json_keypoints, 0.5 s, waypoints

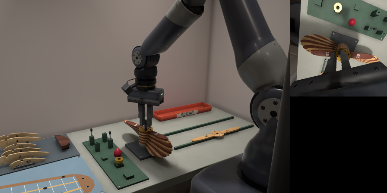R 465 113 113, 0 0 -100, 82 57 0, 15. Base. Camera -277 539 476, 83 -47 -30, -50 -87 0
{"arm": {"points": [464.8, 113.5, 232.9, 450.9, 103.2, 112.9, 479.7, 123.5, 113.0]}, "base": [0.0, 0.0, 0.000]}

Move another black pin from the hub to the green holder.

{"arm": {"points": [465.3, 113.4, 218.3, 451.4, 103.5, 98.3, 480.2, 123.7, 98.4]}, "base": [0.1, -0.1, 0.000]}
